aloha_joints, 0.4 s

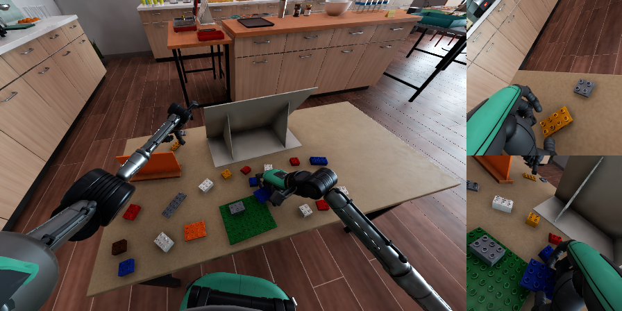R joints 17 32 -33 118 36 -66 10, 428 -58 753, -8 14 -99, 82 57 1, 27, tips 16 18 107, 17 75 108, 6 44 63, -10 43 56, -22 42 51. L joints 55 21 -32 57 -1 -88 83, 646 350 754, 0 0 -100, -33 -94 0, 28, tips 16 -16 108, 16 -74 108, 6 -44 74, -10 -40 66, -21 -39 60. Torso joints 218. Base. Head 7 40. Camera 151 10 1264, 65 9 -75, 12 -99 -2
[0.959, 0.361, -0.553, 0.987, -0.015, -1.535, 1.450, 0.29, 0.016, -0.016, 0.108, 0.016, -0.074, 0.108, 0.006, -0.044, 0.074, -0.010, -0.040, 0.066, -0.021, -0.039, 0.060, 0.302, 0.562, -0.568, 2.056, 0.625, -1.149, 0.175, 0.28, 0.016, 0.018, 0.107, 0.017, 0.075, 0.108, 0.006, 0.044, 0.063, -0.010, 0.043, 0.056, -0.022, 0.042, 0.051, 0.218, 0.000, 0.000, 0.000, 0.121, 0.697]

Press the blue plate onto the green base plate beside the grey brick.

[0.959, 0.361, -0.553, 0.987, -0.015, -1.535, 1.450, 0.18, 0.017, -0.026, 0.105, 0.018, -0.066, 0.106, 0.006, -0.044, 0.073, -0.010, -0.040, 0.064, -0.022, -0.039, 0.058, 0.242, 0.452, -0.624, 2.082, 0.396, -1.183, 0.392, 0.12, 0.016, 0.024, 0.105, 0.017, 0.069, 0.106, 0.006, 0.045, 0.063, -0.011, 0.043, 0.056, -0.021, 0.041, 0.052, 0.218, 0.000, 0.000, 0.000, 0.120, 0.696]
